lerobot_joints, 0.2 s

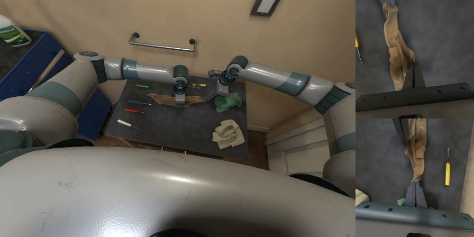R joints 64 36 -86 101 73 -69 -25, 567 -104 813, 0 26 -97, 100 0 0, 2. L joints 64 24 -95 104 62 -81 3, 509 58 777, 1 0 -100, -98 -17 0, 2. Torso joints 768. Base. Camera 116 8 1470, 41 6 -91, 15 -99 0
{"right_j1.pos": 63.7, "right_j2.pos": 35.6, "right_j3.pos": -86.4, "right_j4.pos": 100.8, "right_j5.pos": 73.0, "right_j6.pos": -68.6, "right_j7.pos": -25.4, "right_grip.pos": 2, "left_j1.pos": 63.9, "left_j2.pos": 23.9, "left_j3.pos": -94.6, "left_j4.pos": 103.6, "left_j5.pos": 62.4, "left_j6.pos": -81.2, "left_j7.pos": 2.7, "left_grip.pos": 2, "t1.pos": 768.2, "forward.pos": 0.0, "left.pos": 0.0, "turn_left.pos": 0.0}

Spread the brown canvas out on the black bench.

{"right_j1.pos": 64.0, "right_j2.pos": 36.2, "right_j3.pos": -86.3, "right_j4.pos": 104.0, "right_j5.pos": 72.4, "right_j6.pos": -69.6, "right_j7.pos": -22.9, "right_grip.pos": 3, "left_j1.pos": 64.9, "left_j2.pos": 25.6, "left_j3.pos": -94.0, "left_j4.pos": 107.8, "left_j5.pos": 63.2, "left_j6.pos": -83.0, "left_j7.pos": 4.6, "left_grip.pos": 3, "t1.pos": 768.3, "forward.pos": 0.1, "left.pos": 0.0, "turn_left.pos": 0.0}
